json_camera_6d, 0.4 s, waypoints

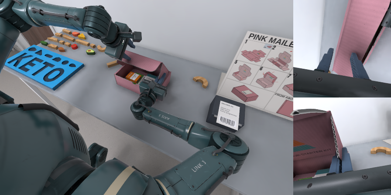R 74 -102 616, 48 -73 49, 87 36 -33, 2. L -69 -189 549, 29 4 96, -35 93 7, 41. Base. Camera 1303, -1 -61 -80
{"right": {"position": [0.074, -0.102, 0.616], "rotation": [-0.065, -0.585, -0.808, 0.873, 0.359, -0.330], "gripper": 0.002}, "left": {"position": [-0.069, -0.189, 0.549], "rotation": [0.890, 0.359, -0.283, -0.353, 0.933, 0.071], "gripper": 0.041}, "base": [0.000, 0.000, 0.000]}

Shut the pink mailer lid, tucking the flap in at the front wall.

{"right": {"position": [0.074, -0.103, 0.616], "rotation": [-0.065, -0.591, -0.804, 0.872, 0.358, -0.335], "gripper": 0.000}, "left": {"position": [-0.062, -0.179, 0.581], "rotation": [0.889, 0.358, -0.287, -0.354, 0.933, 0.068], "gripper": 0.054}, "base": [0.000, 0.000, 0.000]}
